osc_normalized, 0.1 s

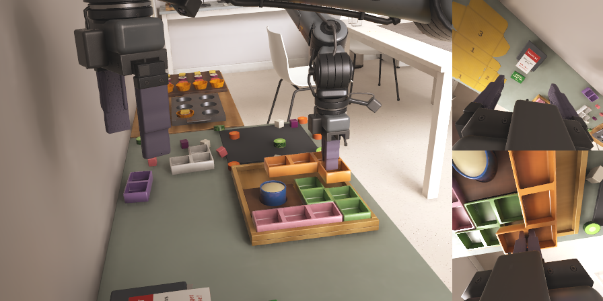R -60 -99 67, 0 0 -100, -26 -96 0, 8. L 394 187 337, 5 4 -100, 22 -98 -3, 94. Base. Camera 462 658 517, -32 -86 -41, -93 37 -7

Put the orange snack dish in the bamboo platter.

[-0.001, 0.001, -0.012, 0.000, 0.000, 0.000, 0.90, 0.000, 0.000, 0.000, 0.000, 0.000, 0.000, -1.00, 0.000, 0.000, 0.000]
